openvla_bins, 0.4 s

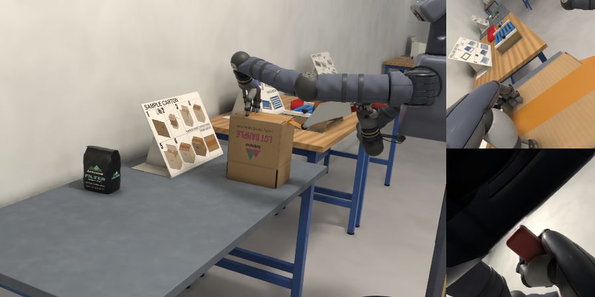R 478 -168 1788, -47 -31 -82, 13 -95 28, 0, tips 19 60 107, 20 40 77, 6 33 75, -8 29 72, -19 32 76. L 109 -143 2028, -7 96 28, -43 22 -87, 70, tips 16 -4 125, 21 -89 125, 4 -89 125, -12 -90 121, -27 -91 108. Base. Camera 1446, 7 -96 -27

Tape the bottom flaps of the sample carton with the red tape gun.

135 80 129 124 130 119 0 128 128 128 128 128 128 128 128 128 128 128 128 128 128 128 128 128 128 128 128 128 183 127 128 128 128 128 128 128 128 128 128 128 128 128 128 128 128 128 128
